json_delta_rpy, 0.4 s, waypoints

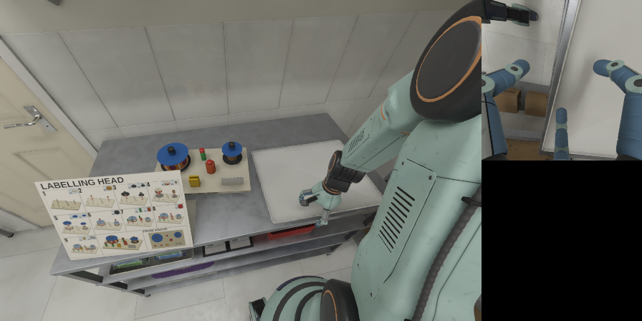R 288 -140 928, 0 1 -100, 95 -32 0, 89, tips 0 -53 147, 45 26 147, -46 26 146. Base. Head -12 50. Camera 45 194 1564, 63 -14 -76, -21 -98 0

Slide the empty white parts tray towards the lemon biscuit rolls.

{"arm": {"position": {"x": -48.2, "y": -81.7, "z": -30.0}, "rotation": {"roll": -0.4, "pitch": -0.1, "yaw": 16.1}, "thumb": {"thumb_x": 0.0, "thumb_y": -0.7, "thumb_z": -0.1}, "index": {"index_x": 0.3, "index_y": 0.1, "index_z": 0.0}, "middle": {"middle_x": -0.3, "middle_y": 0.1, "middle_z": 0.0}}, "base": {"forward": 0.0, "left": -0.4, "turn_left": 0.0}}
